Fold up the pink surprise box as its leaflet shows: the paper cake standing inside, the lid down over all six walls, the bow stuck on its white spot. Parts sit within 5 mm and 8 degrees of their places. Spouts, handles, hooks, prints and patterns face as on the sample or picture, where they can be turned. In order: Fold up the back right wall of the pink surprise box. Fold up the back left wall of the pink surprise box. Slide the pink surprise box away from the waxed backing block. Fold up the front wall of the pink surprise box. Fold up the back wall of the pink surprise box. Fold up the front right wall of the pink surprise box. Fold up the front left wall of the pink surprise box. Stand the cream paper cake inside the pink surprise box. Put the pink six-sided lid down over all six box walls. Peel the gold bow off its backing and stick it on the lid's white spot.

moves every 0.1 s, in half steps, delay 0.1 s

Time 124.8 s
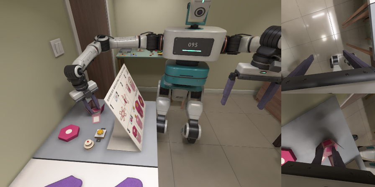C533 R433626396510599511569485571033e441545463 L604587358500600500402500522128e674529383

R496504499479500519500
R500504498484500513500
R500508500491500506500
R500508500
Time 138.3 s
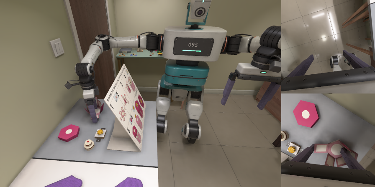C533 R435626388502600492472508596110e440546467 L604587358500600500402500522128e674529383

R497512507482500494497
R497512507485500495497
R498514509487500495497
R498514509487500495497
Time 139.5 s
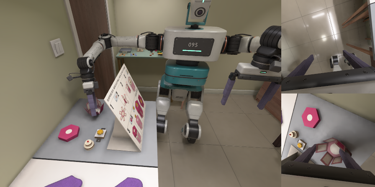C533 R434622390508595469473532591098e441548485 L604587358500600500402500522128e674529383

R496520511493500497500
R496520509493500497497
R496522509495500497497
R498520509495500497497
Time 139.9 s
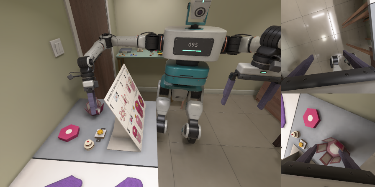C533 R434622391510593465474537589092e441548488 L604587358500600500402500522128e674529383

R498520509494500499497
R497520507494500499497
R497520507496500499497
R499520506498500498497
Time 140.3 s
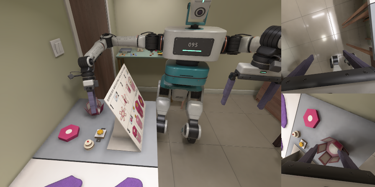C533 R434622392510592462474539588084e442548490 L604587358500600500402500522128e674529383

R499520504498500498497
hold
hold
R499518504500500500490
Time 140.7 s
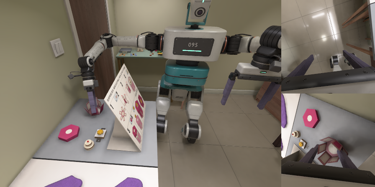C533 R434622393511592462474539588080e442548491 L604587358500600500402500522128e674529383

R498518509502500500490
R498516509500498500490
R497518513498498500490
R495520515500500498490
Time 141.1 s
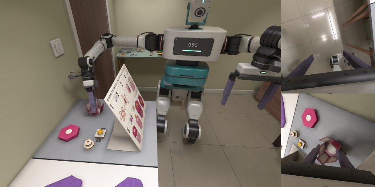C533 R433623394510592463473539588068e442548491 L604587358500600500402500522128e674529383

R494522520
R497520515504500501481
R495524517511500504490
R499520506517500505493
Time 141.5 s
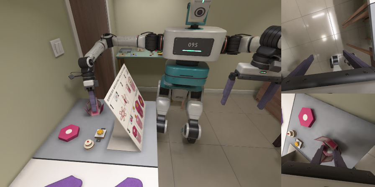C533 R432624397510593466473536590038e442548492 L604587358500600500402500522128e674529383

R498522509528500506500
R497516513535500509503
R495508517535500511500
R497510513535500509500
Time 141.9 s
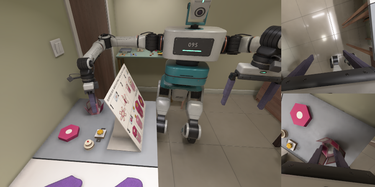C533 R432626398503599488472513595037e440548480 L604587358500600500402500522128e674529383

R497512507533500509500
R500510500520500506500
hold
R499512504
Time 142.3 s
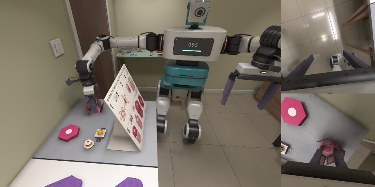C533 R432626399499600502472498596042e440547472 L604587358500600500402500522128e674529383

hold
hold
hold
hold
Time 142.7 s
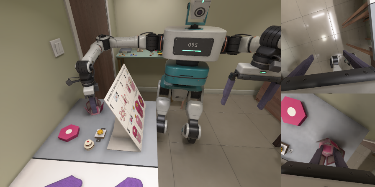C533 R432626399499600502472498596042e440547472 L604587358500600500402500522128e674529383

hold
hold
hold
hold
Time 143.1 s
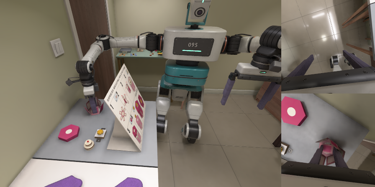C533 R432626399499600502472498596042e440547472 L604587358500600500402500522128e674529383

hold
hold
hold
hold
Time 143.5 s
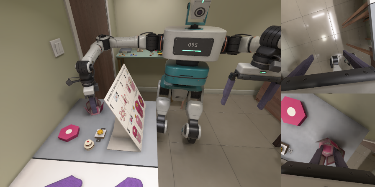C533 R432626399499600502472498596042e440547472 L604587358500600500402500522128e674529383

hold
hold
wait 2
R500508502500500500500
R500508500489500496500
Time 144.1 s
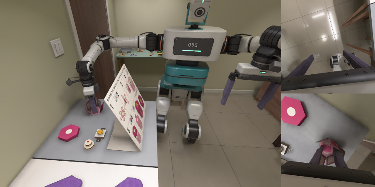C533 R432626399499600502472498596042e440547472 L604587358500600500402500522128e674529383

R502508500478500492500
R500508500474500491500
R500506500474500493513
R501508496483500495500
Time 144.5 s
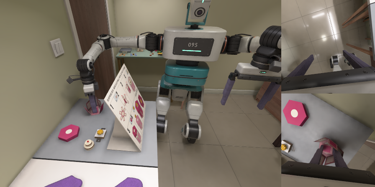C533 R432626399504599486472514595041e440548483 L604587358500600500402500522128e674529383

R504508489491500496529
R504512489502500500500
R504518489511500502516
R507518482515500503500
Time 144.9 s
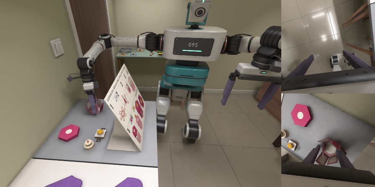C533 R433625396504598483472518594079e440548480 L604587358500600500402500522128e674529383

R505516487517500505500
R506498482513500503500
R506474482507500503500
R503448487504500501500e503484483
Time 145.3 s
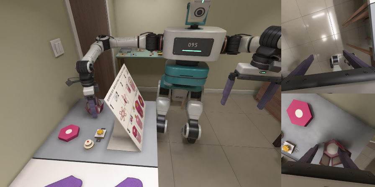C533 R434625393501600497472504596085e440547469 L604587358500600500402500522128e674529383

R502434491502500502500e503478487
R502436491502500502500
R501444496504500501539
R496468511
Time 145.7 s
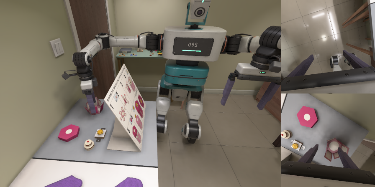C533 R434612391500600499472501596085e440543467 L604587358500600500402500522128e674529383

R494494530
R489506537
R491506535
R494504522
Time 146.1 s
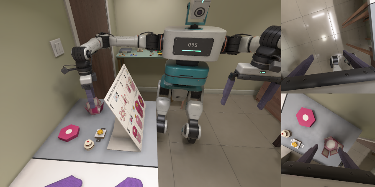C533 R432610397500600500472500596111e440544473 L604587358500600500402500522128e674529383

hold
hold
hold
hold
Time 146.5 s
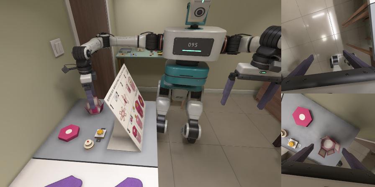C533 R432610399500600500472500596124e440545474 L604587358500600500402500522128e674529383

R498500509500500500484
R495502515
R497520513
R499538504500498498467
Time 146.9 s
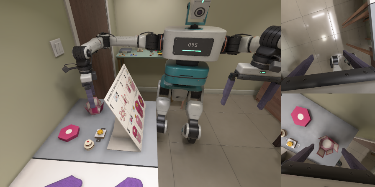C533 R431612401500600500472500596108e440545476 L604587358500600500402500522128e674529383

R499536496
R500522492500500500479
R504510491
R503504493
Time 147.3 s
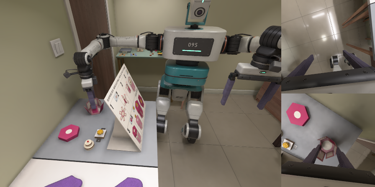C533 R432617400500600500471500596067e440546475 L604587358500600500402500522128e674529383

R501500496
R500500498500500500523
hold
hold
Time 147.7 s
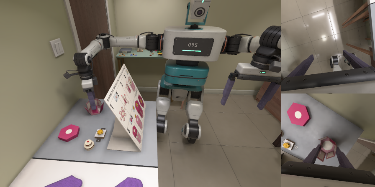C533 R432617400500600500471500596067e440546474 L604587358500600500402500522128e674529383

hold
hold
hold
R500496500
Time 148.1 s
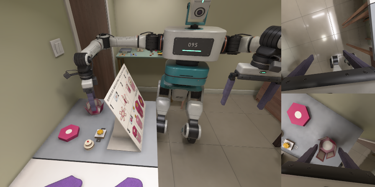C533 R432617400500600500471500596090e440546474 L604587358500600500402500522128e674529383

R500472500
R500450500500502500517
R500462500500510500500
R500488500500522500500
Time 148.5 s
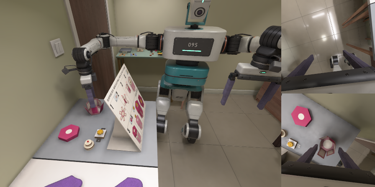C533 R432610400500600500474500597090e440545474 L604587358500600500402500522128e674529383

R500500498500530500500
R500500498500536500500
R498500498500538500500
R498500498500538500500
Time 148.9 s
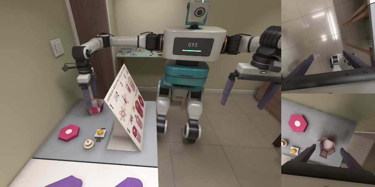C533 R431610399500600500500500600107e440545474 L604587358500600500402500522128e674529383

R498500498500538500500
R498500498500538500500
R500500498500538500500
R500500498500538500500
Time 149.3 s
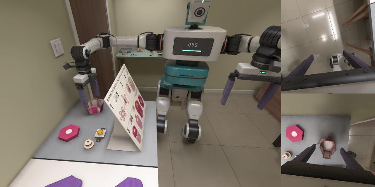C533 R431610399500600500529500596107e440545474 L604587358500600500402500522128e674529383

R498500498500538500500
R498500498500538500500
R500500498500538500500
R500500498500536500500
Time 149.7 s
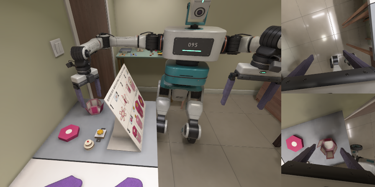C533 R431610398500600500555500583107e440545473 L604587358500600500402500522128e674529383

R498500498500530500500
R498504498500522500500
R500522500
R500538502500502500480e500500502
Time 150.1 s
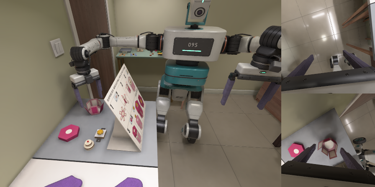C533 R431612398500600500569500573107e440545473 L604587358500600500402500522128e674529383

R503536504e502500502
R505522503500500500460e501500504
R505510505
R505502505
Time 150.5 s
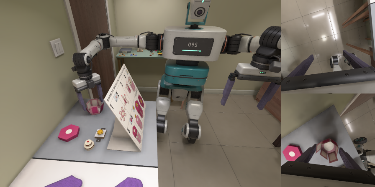C533 R431617399500600500569500573075e440546474 L604587358500600500402500522128e674529383

hold
R502500502500500500523
hold
hold
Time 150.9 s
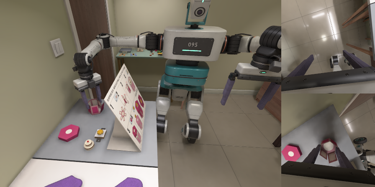C533 R432617400500600500569500573075e440546474 L604587358500600500402500522128e674529383

hold
R498496500
R498472500
R500450500500502500519
